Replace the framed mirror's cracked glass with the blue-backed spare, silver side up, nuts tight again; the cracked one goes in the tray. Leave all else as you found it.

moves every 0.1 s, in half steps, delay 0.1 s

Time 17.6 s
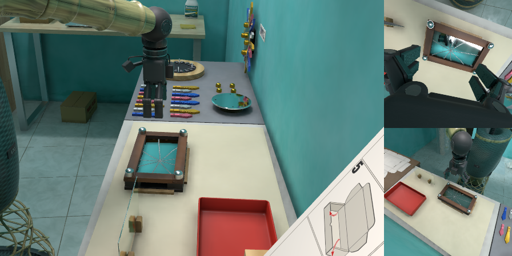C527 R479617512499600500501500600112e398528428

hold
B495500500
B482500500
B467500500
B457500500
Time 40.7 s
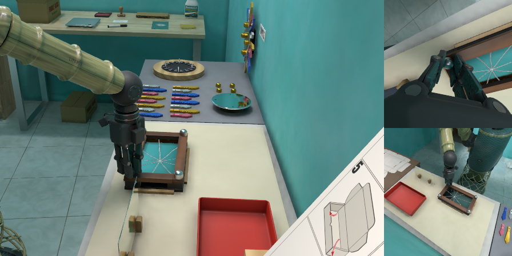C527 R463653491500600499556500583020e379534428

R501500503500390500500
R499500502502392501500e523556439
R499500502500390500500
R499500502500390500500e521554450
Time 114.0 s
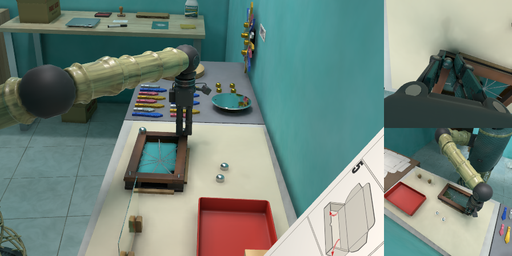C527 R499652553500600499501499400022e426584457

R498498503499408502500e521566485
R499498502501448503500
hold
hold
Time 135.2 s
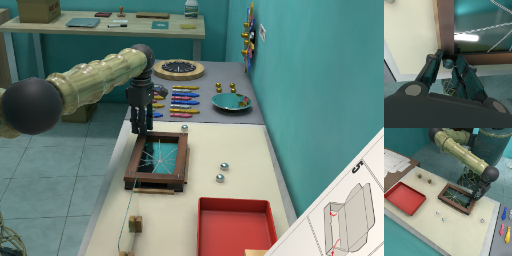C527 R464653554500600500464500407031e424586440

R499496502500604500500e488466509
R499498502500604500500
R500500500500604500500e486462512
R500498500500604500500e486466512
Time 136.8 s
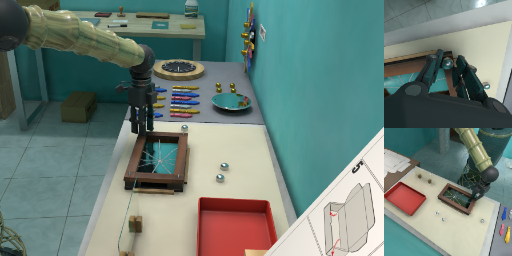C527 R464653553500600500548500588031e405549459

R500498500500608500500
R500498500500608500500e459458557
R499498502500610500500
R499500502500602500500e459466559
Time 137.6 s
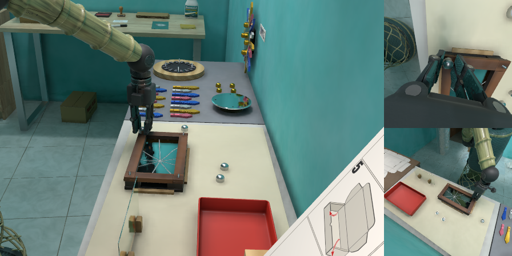C527 R464653553500600500597500477025e390534480

R499500502500394500500e544538435
R499502502500388500500
R499502502500386500500e546550436
R499502502500388500500
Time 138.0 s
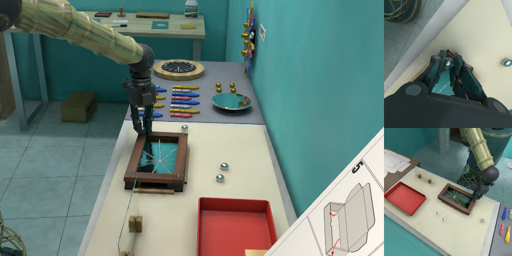C527 R464653553500600499582500557020e398541468

R499502502501390503500e542552446
R499502502501390503500e543556449
R499502502500388500500
R499502502500388500500e534554460
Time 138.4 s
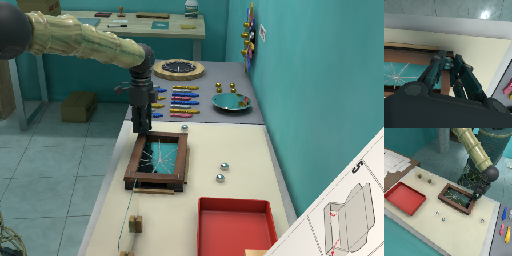C527 R464653553500600500513500599020e407552456

R499502502500388500500
R500502500501390503500e531554468
R499502502499390502500e530554469
R499502502500390500500
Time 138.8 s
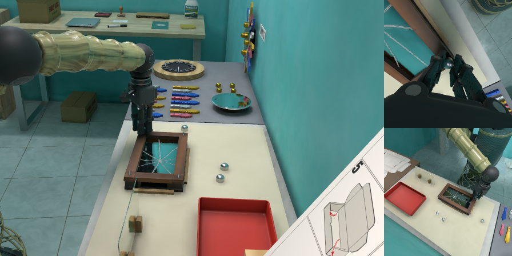C527 R464653553500600500434500575020e413563449

R499502502500392500500e523548477
R500502500500394500500
R502502501499394502500e519544484
R500502500500394500500
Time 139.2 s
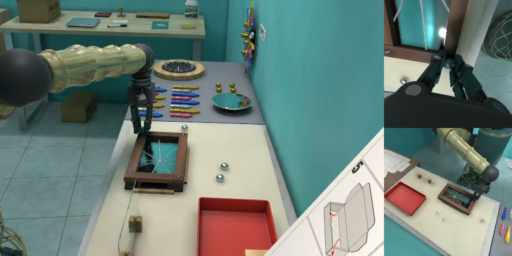C527 R464653553500600500400500503020e418572444

R500502500500396500500e518542485
R500502500500394500500
R502502501499394502500e515540490
R502502501500394500500e515542490
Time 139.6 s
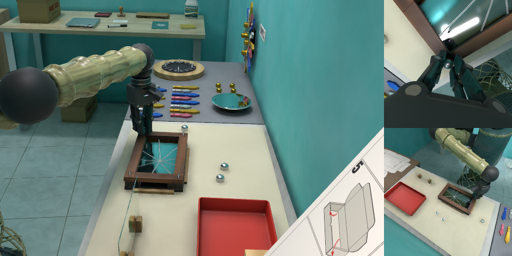C527 R464653553500600500427500431020e422580441

R500502500500394500500e514540492
R500502500500394500500
R500502500500394500500e512534496
R500502500500394500500
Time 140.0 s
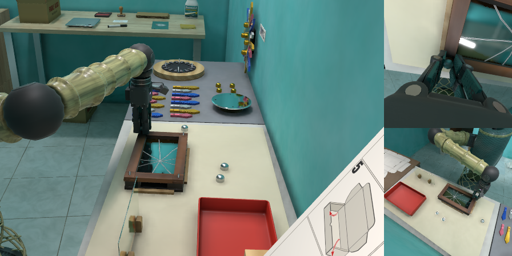C527 R464653553500600500499500400020e425588440

R500502500500416500500e509528496
R500502500500458500500
hold
hold
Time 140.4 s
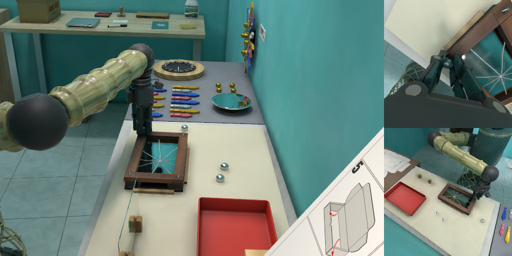C527 R464652553500600500546500411020e426593439

R500502500500544500511
R500502500500588500500e492476505
R500502500500604500500
R502502501500606500500e490470505
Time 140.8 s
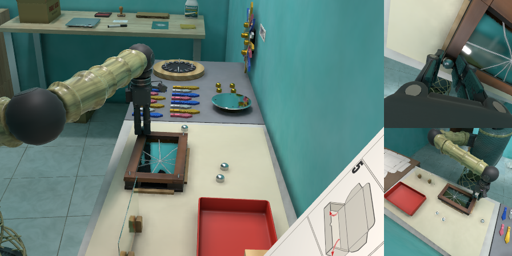C527 R464653554500600500505500400031e425591439

R499496502500604500500e490472505
R499498502502604501500
R500498500500604500500e487466506
R500498500500606500500
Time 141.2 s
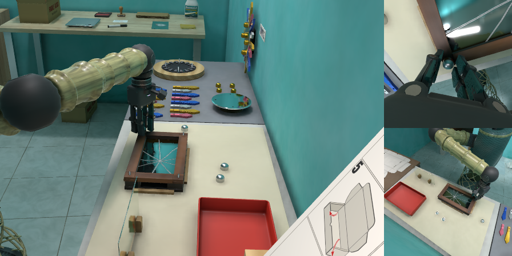C527 R465653554500600500432500427031e423584441

R499500502500604500500e487464511
R500500500501604498500
R500500500500604500500e484464511
R500498500500604500500
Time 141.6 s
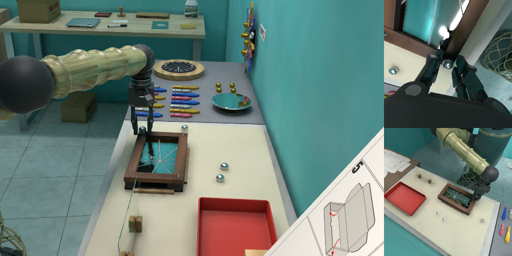C527 R465653553500600500400500498031e420575443

R500498500500606500500e482462515
R499496502500608500500
R499500502501608498500e479456520
R500500500501610498500
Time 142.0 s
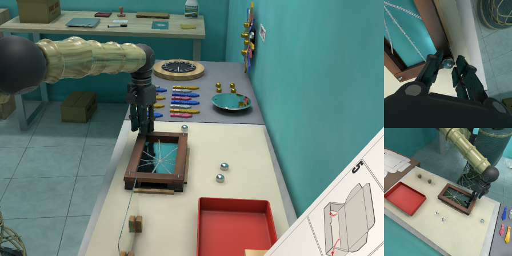C527 R465653554500600500429500571031e416567447

R500500500502610501500e473454526
R500498500502610501500e472456530
R500498500500610500500e470454533
R499498502500610500500
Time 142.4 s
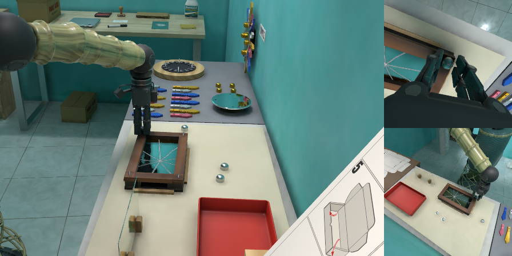C527 R465653553500600500505500600031e410557453

R499498502500610500500e465452542
R500498500500608500500
R500500500500608500500e462456547
R499498502501610498500
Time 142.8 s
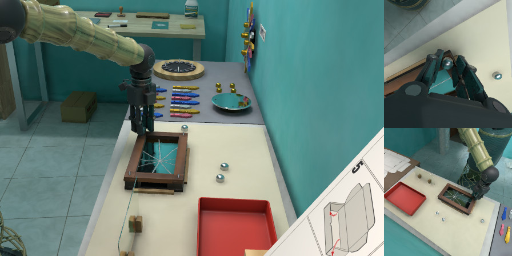C527 R465653553500600500578500563031e402546462

R500498500500608500500e460458555
R498498499500608500500
R500500500500586500500e465472549
R499500502501544498500
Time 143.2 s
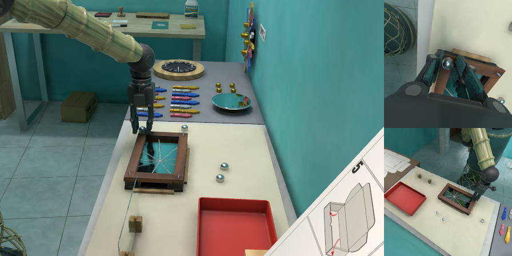C527 R465653553500600500599500486031e393536475

R500500500500490500483
R501500498500436500500e527522460
R500500500500402500500
R500500500500392500500e546542436
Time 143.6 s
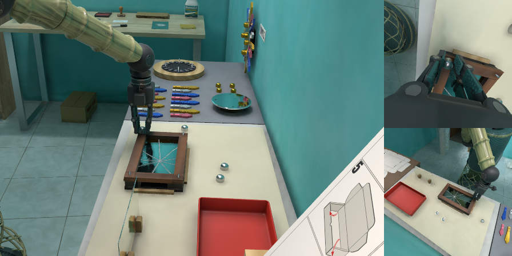C527 R464653554500600500600500507022e394537474

R500500500500390500500
R501500498500388500500e542548442
R501500498500390500500e542552446
R499500502500392500500
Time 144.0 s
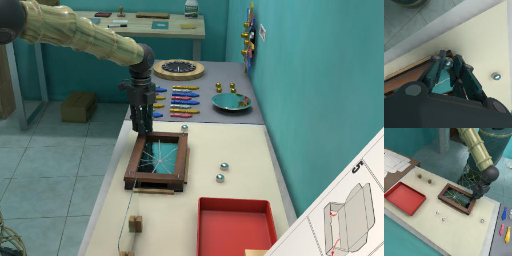C527 R464653553500600500561500579020e403546462

R499500502500392500500e537552459
R499500502500390500500
R500500500499388502500e533554464
R499502502500390500500
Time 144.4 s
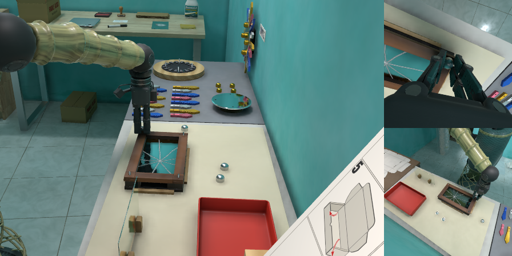C527 R464653553500600500482500598020e410557452

R501502503500392500500e528550473
R501502503500392500500
R500502500499392502500e522546478
R500502500500392500500e522548478
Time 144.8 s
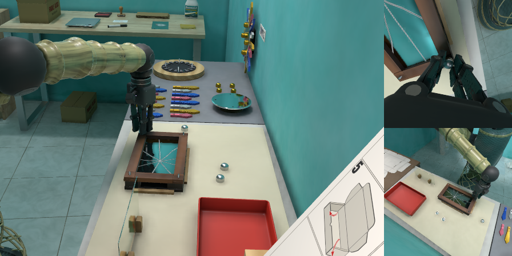C527 R464653553500600500415500553020e416567446

R500502500500396500500
R499502502500396500500e518542485
R499502502500394500500
R500502500500396500500e516540489
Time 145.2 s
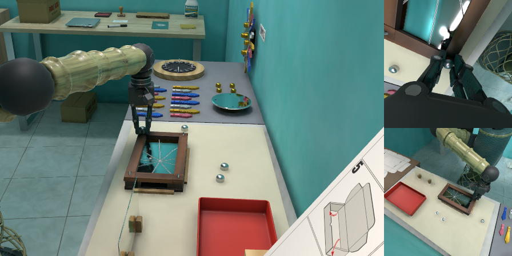C527 R464652553500600500403500476020e420576442

R499502502500396500500e517542492
R499502502499396502500e516540493
R499502502499396502500
R499502502500396500500e512532496
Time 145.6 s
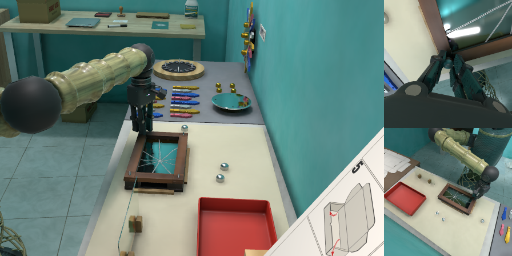C527 R464652554500600500449500414020e423585440

R500502500500394500500e513538494
R500500500500394500500
R499500502498396499500e508526498
R499498502498396499500e510530499
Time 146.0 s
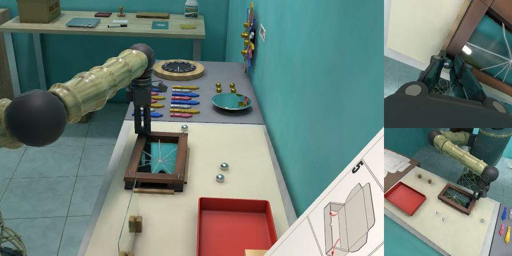C527 R465652553500600500527500404020e426591439

R500496500500398500500
R500498500500426500500e505518499
R499498502500470500500
hold
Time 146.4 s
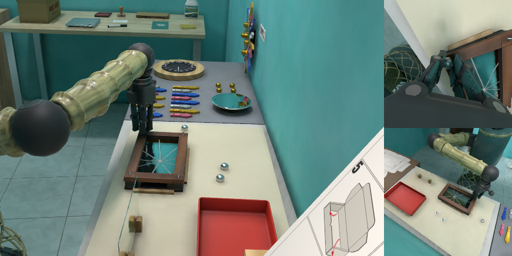C527 R464652553500600500577500436020e427597438

hold
R500484500
R501470503500506500500
R499472518500542500500e498478520
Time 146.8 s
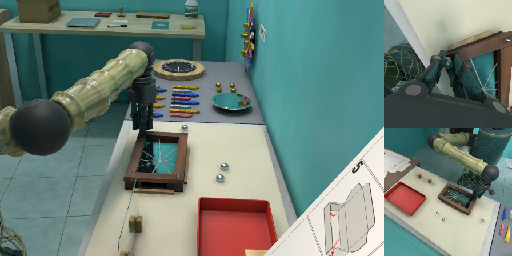C527 R465650554500600500578500437020e427596439

R498484538500582500500e499472539
R500496558500598500500e501468557
R500498573500598500500e501468571
R501510580500600500500e503474579
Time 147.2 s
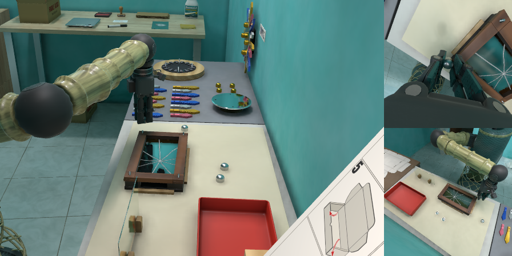C527 R465647563500600500528500404020e427590446

R502524578501600498500e502480578
R500542570501602498500e486450578
R498560553501600498500e472428577
R499558532501574498500e481454551
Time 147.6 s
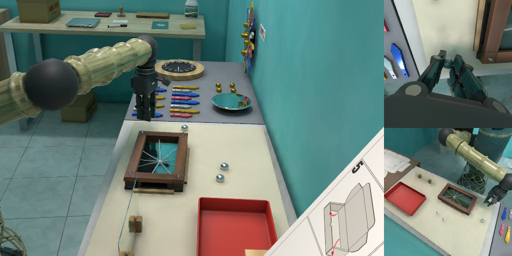C527 R465654579499600499454499411020e426583464

R502548513503534499500
R503532499
R499516497500500500512
R498506499
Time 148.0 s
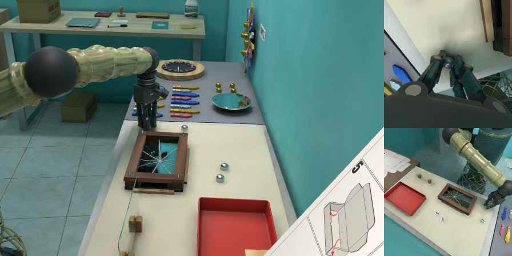C527 R465664582500600500434500425020e424578471

R500502500500500500500
hold
hold
hold
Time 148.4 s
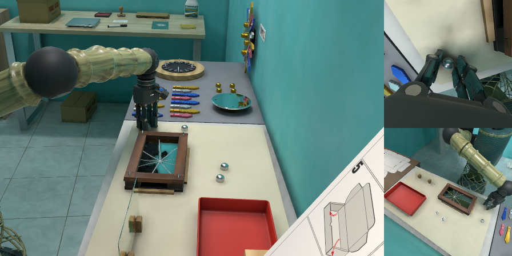C527 R465664582500600500434500425032e425579471

hold
R500498500500498500500
R500482500500488500500
R500464500500476500500
R498450499500470500500
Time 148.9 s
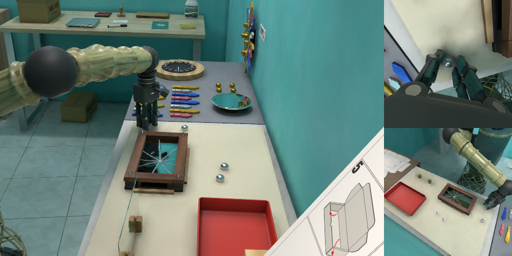C527 R465663582500600500437500422032e424578471

R499444497500468500504e496490491
R510450480500470500500e499496478
R524462461500470500506e500502465
R536480437500470500500e502510450
